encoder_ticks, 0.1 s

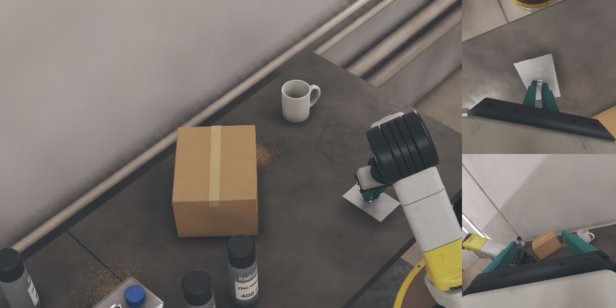R joints 37 -18 -25 138 72 87 70, 381 -260 392, 80 60 -7, 55 -77 -32, 110. L joints -5 25 30 130 -62 23 57, 484 -72 55, 30 -17 -94, 49 87 0, 14. Camera -197 986 1522, 51 -46 -73, -71 -71 -5
2469,1842,1764,3620,2866,3039,2845,110,1987,2334,2386,3532,1344,2311,2701,14

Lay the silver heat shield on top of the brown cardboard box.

2469,1842,1765,3620,2867,3038,2845,110,1995,2329,2398,3528,1363,2318,2682,0
